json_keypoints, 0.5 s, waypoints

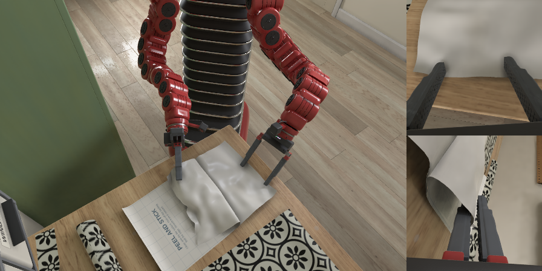R 680 11 840, 94 24 -25, 25 7 97, 7. L 608 230 815, 61 -40 -68, -55 -84 0, 80. Camera 1039 149 1595, -56 -11 -82, -19 98 0
{"right": {"points": [567.5, -18.2, 871.1, 676.4, 10.2, 827.3, 683.1, 12.0, 853.7]}, "left": {"points": [534.9, 278.3, 896.9, 580.8, 188.4, 815.1, 635.7, 271.8, 815.1]}}

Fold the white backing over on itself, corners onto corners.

{"right": {"points": [578.3, -29.6, 871.9, 687.9, -8.3, 825.5, 695.5, -6.8, 853.1]}, "left": {"points": [535.9, 277.1, 888.9, 580.1, 188.1, 805.1, 635.1, 271.6, 805.1]}}
